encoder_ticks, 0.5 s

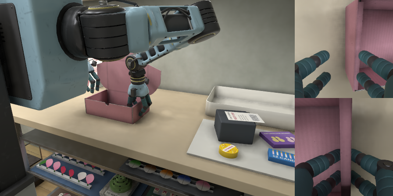R joints 100 34 -121 110 -98 62 -13, 437 -117 882, 11 0 -99, 0 -100 0, 2, tips 19 -7 130, 19 11 131, -19 11 130, -19 -7 130. L joints 109 51 -121 115 -81 59 -31, 431 149 945, 3 -21 -98, -1 -98 21, 40, tips 19 28 131, 19 -28 131, -19 -28 131, -19 28 131. Torso joints 726. Base. Camera -280 -494 1223, 85 41 -33, 43 -90 1
3182,2437,669,3302,932,2748,1900,2,19,-7,130,19,11,131,-19,11,130,-19,-7,130,3285,2624,671,3361,1125,2717,1691,40,19,28,131,19,-28,131,-19,-28,131,-19,28,131,726,0,0,2048

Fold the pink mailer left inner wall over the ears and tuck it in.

3177,2435,668,3298,931,2745,1900,0,19,-1,127,19,0,125,-19,1,125,-19,0,126,3278,2621,668,3356,1121,2714,1688,40,19,29,131,19,-28,131,-19,-28,131,-19,27,131,725,0,0,2048
